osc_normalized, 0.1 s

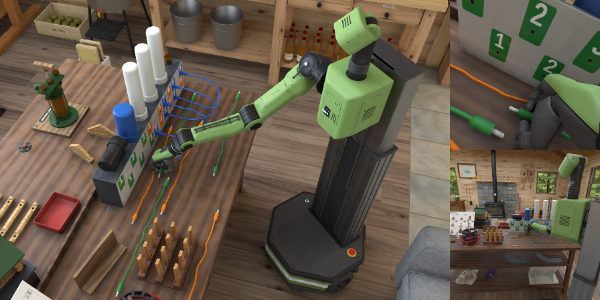R 657 -372 801, 13 14 -98, 70 -71 -1, 9, tips 18 30 106, 18 64 108, 7 44 74, -10 40 66. Base. Camera 1041 774 2345, -34 -55 -76, -85 52 0

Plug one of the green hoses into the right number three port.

[-0.013, -0.026, -0.005, -0.006, 0.004, -0.007, 0.88, 0.000, 0.019, -0.009, 0.003, -0.013, -0.009, 0.000, 0.000, -0.007, 0.000, 0.000, -0.007, 0.000, 0.000, 0.000]
